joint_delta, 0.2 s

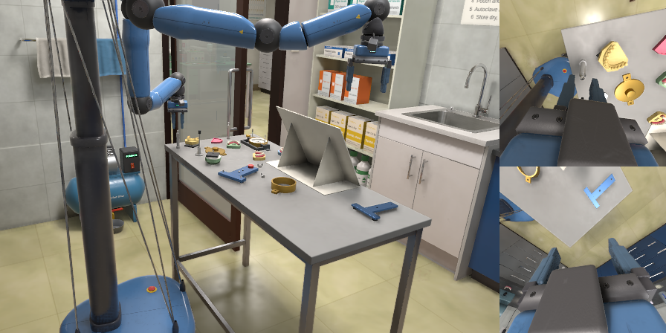R joints 20 75 37 0 -112 -90, 707 -447 452, 0 0 -100, 94 -35 0, 94. L joints 53 -7 114 0 -106 31, 266 458 115, 0 0 -100, 99 -12 0, 30. Torso joints 845. Base. Camera -28 -1563 648, 30 89 -34, 95 -30 4

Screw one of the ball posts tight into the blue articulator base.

L502500464500536498500 B500500500
